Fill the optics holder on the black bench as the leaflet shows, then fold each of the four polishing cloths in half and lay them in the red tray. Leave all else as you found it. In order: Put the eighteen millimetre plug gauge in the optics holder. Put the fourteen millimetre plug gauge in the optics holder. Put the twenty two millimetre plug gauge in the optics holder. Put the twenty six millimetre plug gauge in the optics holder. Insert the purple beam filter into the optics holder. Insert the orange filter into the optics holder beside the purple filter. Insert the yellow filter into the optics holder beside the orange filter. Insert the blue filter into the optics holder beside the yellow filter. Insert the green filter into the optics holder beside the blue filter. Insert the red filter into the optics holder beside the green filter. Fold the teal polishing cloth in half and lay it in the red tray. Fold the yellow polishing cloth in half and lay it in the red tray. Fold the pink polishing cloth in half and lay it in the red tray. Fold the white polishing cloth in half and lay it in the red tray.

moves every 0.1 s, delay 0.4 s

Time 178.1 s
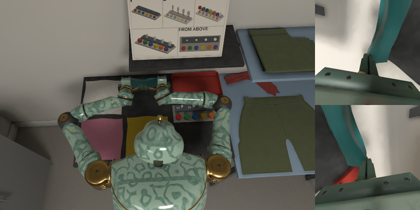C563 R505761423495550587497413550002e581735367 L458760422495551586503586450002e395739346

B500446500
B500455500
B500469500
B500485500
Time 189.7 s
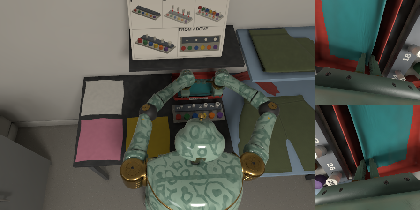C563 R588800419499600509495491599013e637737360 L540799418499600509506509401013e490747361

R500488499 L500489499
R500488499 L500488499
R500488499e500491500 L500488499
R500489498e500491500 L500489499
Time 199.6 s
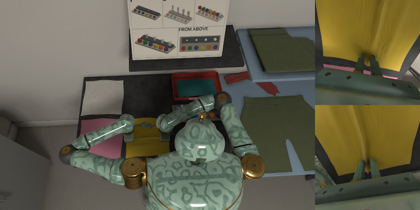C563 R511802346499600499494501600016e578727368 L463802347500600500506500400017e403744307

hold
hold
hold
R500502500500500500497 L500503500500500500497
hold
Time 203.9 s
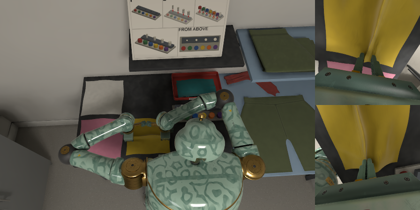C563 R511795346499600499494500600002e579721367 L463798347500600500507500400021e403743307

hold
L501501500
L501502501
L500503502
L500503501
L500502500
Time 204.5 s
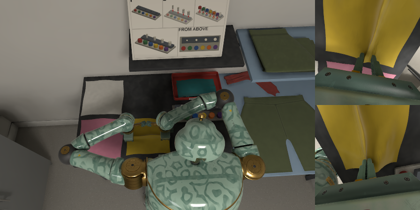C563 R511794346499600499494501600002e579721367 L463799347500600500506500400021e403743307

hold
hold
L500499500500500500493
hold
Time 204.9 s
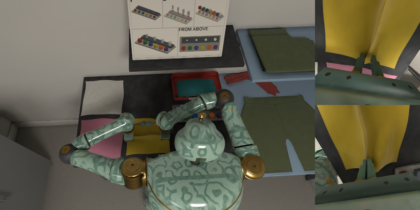C563 R511795346499600499494501600002e579721367 L463800348500600500507500400021e403744308

hold
hold
L500500500500500500494
hold
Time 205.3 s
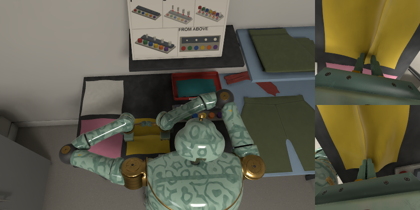C563 R511795346499600499494501600002e579721367 L463800348500600500506500400014e403744308

hold
hold
L500499499500500500495
hold
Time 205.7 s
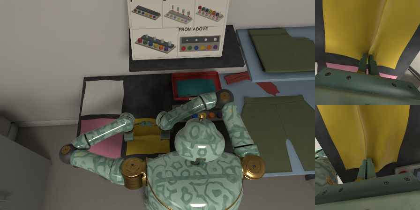C563 R511795346499600499494501600002e579721367 L463800348500600500506500400006e403744308

hold
hold
R501495501 L500494499
R501489503 L500488498501501500500
R500480505502500500500 L500479497
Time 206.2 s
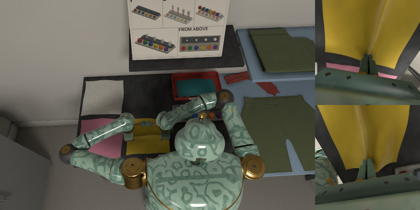C563 R511795346499600499494501600002e579721367 L463800348500600500506500400002e403744308

R500474506503500499500 L500473497
R500470506505500499500 L499468498501500501500
R500468505506500500500 L499466501504500501500
R500467504507500500500 L500466503506500501500
R500467505507500500500 L500466505506500500500
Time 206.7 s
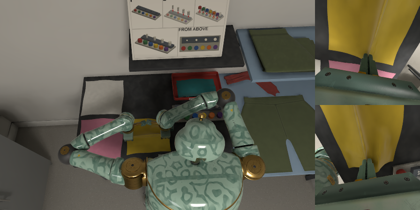C563 R511790348499600500494500600002e579718367 L463795348500600501506501400002e402742307

R500467508509500500500 L499467507507500500500
R500466512511500501500 L499467509508500501500
R500470516512500501500 L499465512510500501500
R499476520513500501500 L499465516512500501500
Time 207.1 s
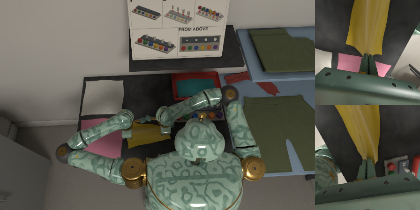C563 R511777350499600508494492599002e580707364 L463781348500600506506506400002e402736307

R499485524514500501500 L499474521514500501500
R499493526515501501500 L499485524515500501500
R499497530515501501500e498501500 L499493528516500501500
R498497533515500500500 L499496532516501501500
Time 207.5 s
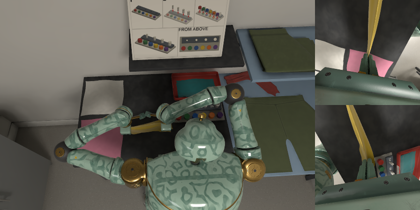C563 R510764355498597523494477597002e581696359 L462767352499598518505518402002e402732308

R498497535515500500500 L499497536516501501500
R499497537516500501500 L499497538517500501500
R499497538516500501500 L498497539517500500500
R499497537515500501500 L499497540517500500500
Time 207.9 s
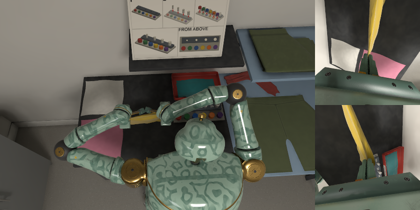C563 R510760365498592540495460592002e581694358 L462760360498594535505535406002e403731309

R498497535513500501500 L498497539516500501500
R498497534512500501500 L498497538515500501500
R499498534510500500500 L499498536513500500500
R499499533509499500500 L499499535511500500500
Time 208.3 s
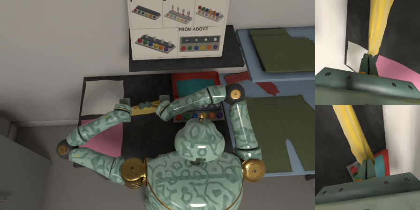C563 R509759382497579561496439579002e580695359 L461758377497582557504557418002e403735311

R499499533509499501500 L499499536509500500500
R498500532508500501500 L498500536509500501500e507508512
R498500532508500501500 L499500535509500501500
R498500531508500500500 L499500534509500500500
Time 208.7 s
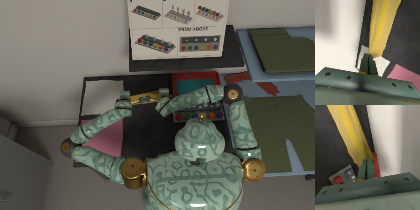C563 R508758397496568573496427568002e580699361 L460757393496569572504573431002e405740315

R499500530507500500500 L499501532508500500500
R499500527507500501500 L498501529507500500500
R499500519505499501500 L499501521506500500500
R500500511503499500500 L500500513504500500500
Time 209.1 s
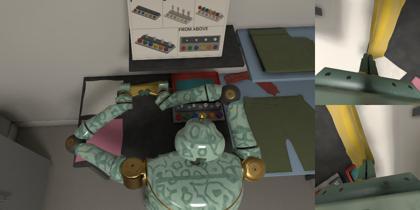C563 R507758411496559580497419559002e580705363 L459757408495559580503581441002e408744320

R500500505502500500500 L500500505
L500500501
hold
hold
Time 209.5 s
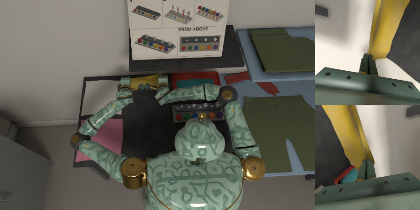C563 R507759421495552585497415552002e579709364 L458758419495552585503585448002e411748324

hold
hold
hold
hold
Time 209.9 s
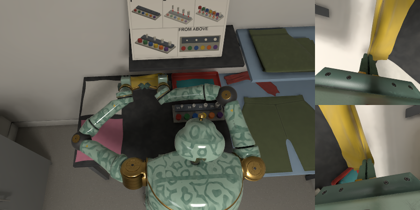C563 R506759423495550586497414550002e578710365 L458758422495550586503587450002e412749325

hold
hold
hold
hold
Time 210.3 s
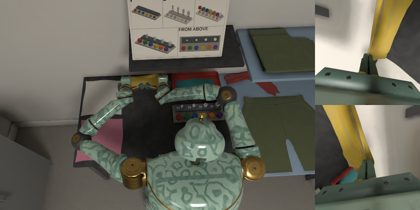C563 R506759423495550586497414550002e578710365 L458758422495550586503586450002e412749325

hold
hold
hold
hold
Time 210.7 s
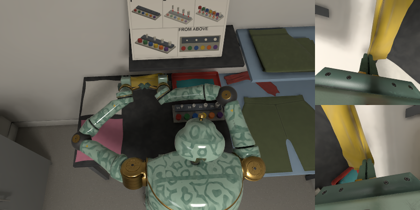C563 R506759423495550586497414550002e578710365 L458758422495550586503586450002e412749325

R506499500 L506499501
R513499501 L513499502
R522499504 L522499504
R528499505 L528499505501500501500
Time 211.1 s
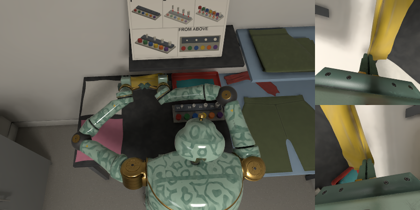C563 R506759423495550586497414550002e578710365 L458758422495550586503586450002e412749325

R532499506 L532499506
R535500506 L534499506
R535500507 L534499507
R534499508 L534500507
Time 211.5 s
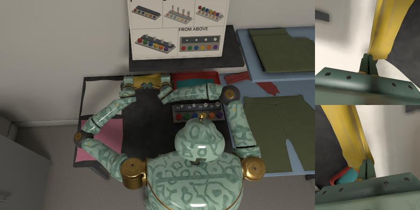C563 R510759424495550586497414550002e583709365 L462758423495550586503586450002e414750329

R534499508e531497498 L534499508
R534500508e530498497 L534499508
R535499508e530499496 L534499508
R535499509 L534499508
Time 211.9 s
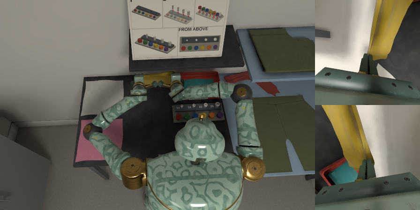C563 R525759427495550586497414550002e596709367 L477758426495550587502587450002e424753339

R535499509 L534499509
R536500510 L536500509500501499500
R538500510499501500500 L538500509e532496517
R541500510 L541499510499500500500
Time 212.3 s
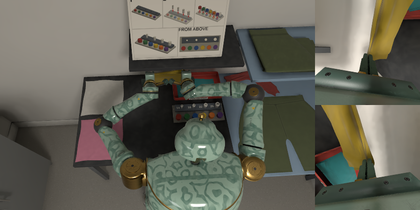C563 R539759431495550586497413550002e609708366 L491758430495550587502587450002e435754348

R543499511499500500500e533502487 L542499511
R543500511e531502486 L543500511
R541500511e528503486 L541499511
R539500512 L539500512500501500500
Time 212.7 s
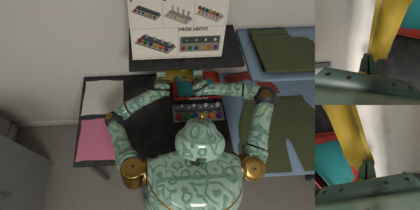C563 R555759435495551586497414551002e622710363 L506759434496550586503587450002e448754355

R535500512499500500500 L535500512499501500500
R531501512 L530501512
R499500500500500500500 L499500500500500500500
hold
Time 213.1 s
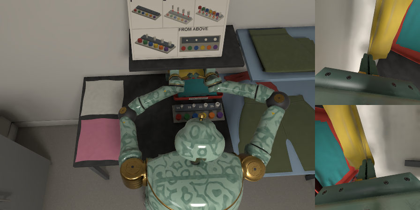C563 R572759440495552586497414552002e635711357 L524759439495551586502586449002e465751360

hold
hold
hold
hold
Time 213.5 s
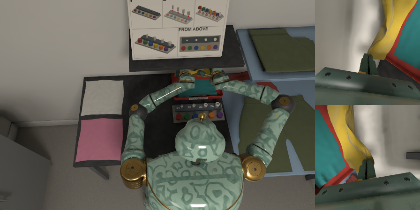C563 R579760442495552585497415552002e639712355 L534759442495552585502586448002e476749362

hold
hold
hold
hold
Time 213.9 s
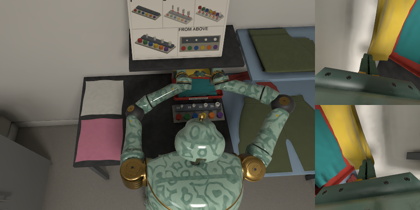C563 R579760442495552585497415552002e640712355 L531759442495552585502586448002e473749361

hold
hold
hold
hold
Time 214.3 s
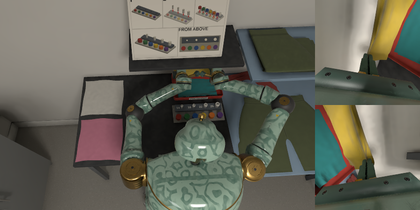C563 R579760442495552585497415552002e640712355 L531759442495552585502586448002e473749361

hold
hold
hold
hold
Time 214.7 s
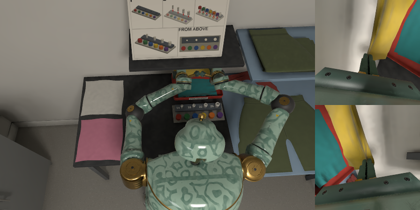C563 R579760442495552585497415552002e640712355 L531759442495552585502586448002e473749361

hold
hold
hold
hold
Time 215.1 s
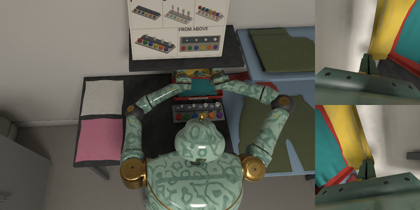C563 R579760442495552585497415552002e640712355 L531759442495552585502586448002e473749361

hold
hold
hold
hold
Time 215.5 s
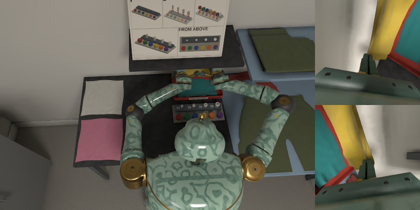C563 R579760442495552585497415552002e640712355 L531759442495552585502586448002e473749361

hold
Re505515501
Re508528502
Re508533502
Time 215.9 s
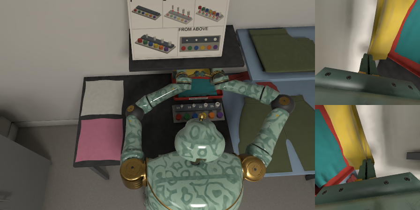C563 R579760442495552585497415552002e640712355 L531759442495552585502586448002e473749361

Re505532502
Re504533501
Re502533501 L500499499
Re500533500
